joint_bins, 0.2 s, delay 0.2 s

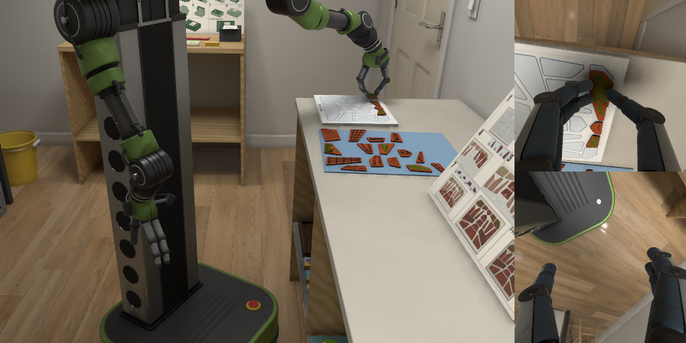R joints 2 -26 58 8 -63 13, 58 -218 650, 12 -9 -99, 94 -32 14, 126, tips 0 -75 146, 12 74 147, -12 74 147. L joints 72 16 62 32 -50 126, 285 702 863, 0 0 -100, 84 55 0, 18, tips 0 17 144, 12 -19 146, -12 -18 146. Torso joints 804. Base. Camera 804 -941 1347, -46 77 -43, 85 52 1

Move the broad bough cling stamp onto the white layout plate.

123 128 128 131 128 131 255 128 128 128 128 128 128 128 128 128 128 129 125 129 129 127 7 128 129 128 128 127 128 128 127 128 128 128 128 128
